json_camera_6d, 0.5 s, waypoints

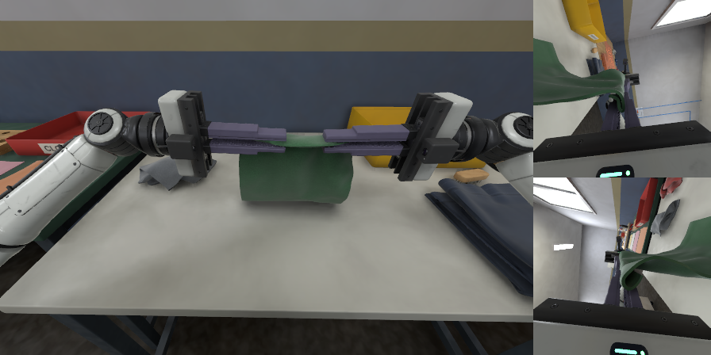R 102 -58 316, -100 1 5, 3 79 61, 8. L 18 -59 318, 100 5 0, 4 -79 -61, 9. Base. Head 0 36. Camera 368, 0 -81 -58
{"right": {"position": [0.102, -0.058, 0.316], "rotation": [0.034, -0.609, 0.793, 0.034, 0.793, 0.608], "gripper": 0.008}, "left": {"position": [0.018, -0.059, 0.318], "rotation": [0.028, -0.608, 0.793, 0.035, -0.792, -0.609], "gripper": 0.009}, "base": [0.000, 0.000, 0.000], "head": [0.000, 0.621]}

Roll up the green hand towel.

{"right": {"position": [0.102, -0.075, 0.313], "rotation": [0.015, -0.848, 0.530, 0.039, 0.530, 0.847], "gripper": 0.008}, "left": {"position": [0.018, -0.075, 0.313], "rotation": [0.037, -0.847, 0.530, 0.013, -0.530, -0.848], "gripper": 0.006}, "base": [0.000, 0.000, 0.000], "head": [0.000, 0.607]}
